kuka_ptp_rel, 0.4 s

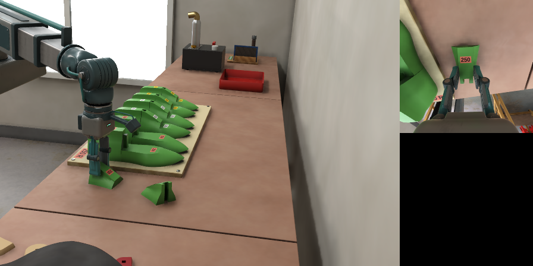R joints 35 84 78 78 0 -84 -25, 552 -351 40, 0 0 -100, -18 -98 0, 30. Torso joints 623. Camera 907 -1310 493, -11 94 -33, 99 14 5

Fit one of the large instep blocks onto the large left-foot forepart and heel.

PTP_REL {A1 0.00, A2 1.00, A3 -0.6, A4 -0.6, A5 0.00, A6 -0.97, A7 0.00}
GRIP(0.0)
